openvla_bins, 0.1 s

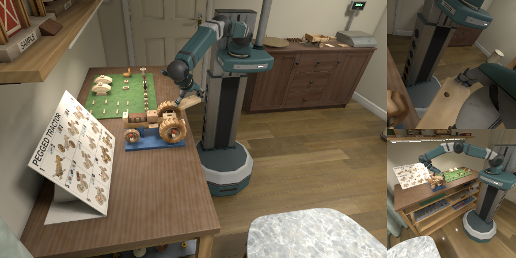R -25 -125 1074, -20 67 71, 74 -38 56, 96, tips 16 -22 117, 21 114 119, 4 114 122. Base. Camera 1560, 4 -80 -59

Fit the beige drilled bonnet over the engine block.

128 128 128 128 128 128 255 128 128 128 128 128 128 128 128 128 153 128 128
